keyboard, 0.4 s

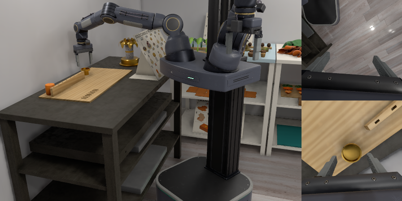R -428 498 2002, 0 100 -1, -79 0 -61, 76. L 305 253 1102, 0 100 0, 54 0 -84, 110. Base. Camera 581, -1 35 94, 100 3 0

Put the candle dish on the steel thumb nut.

R> f30
